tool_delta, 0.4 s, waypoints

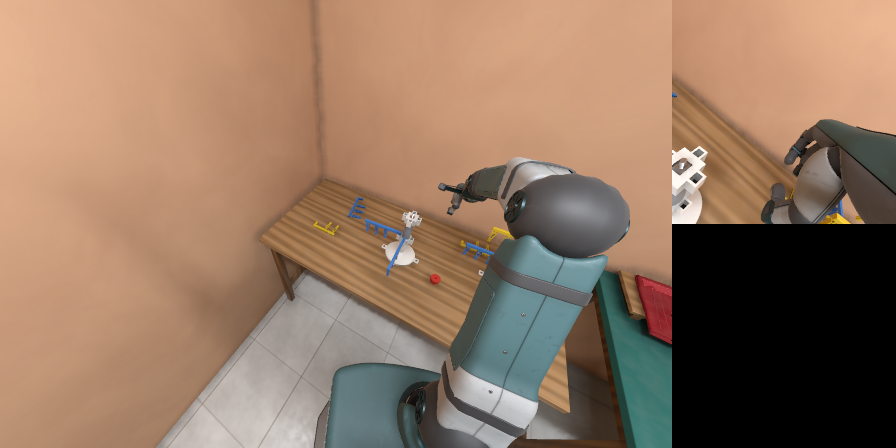R 415 547 601, -7 99 10, 51 -5 86, 17, tips 17 25 106, 17 70 107, 7 43 74. Base. Head 8 46. Camera 882, 0 72 69, 100 0 0

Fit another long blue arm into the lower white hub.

R386476589497484497501t500499500i500500500 B500500500
